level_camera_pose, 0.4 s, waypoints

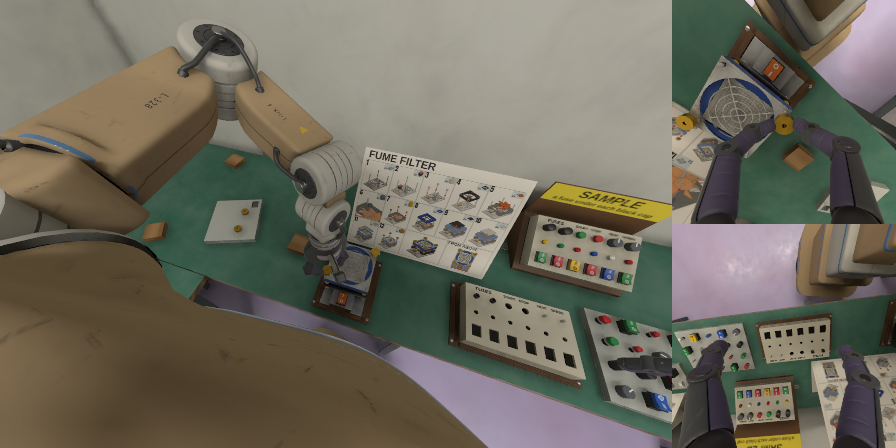R 440 333 -18, 0 100 0, -88 0 47, 126, tips 0 -74 146, 0 74 147. L -22 515 225, 0 100 0, -91 0 -41, 17, tips 0 18 146, 0 -16 146. Base. Head 28 55. Camera 646, 0 82 57, 100 0 0
R610583245500600500412500547126t500500500i500500500 L494629306500600500409500459017t500500500i500500500 B500500500 E500500

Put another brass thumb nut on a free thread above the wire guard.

L495630306499600500409500458003t500486494i500521491
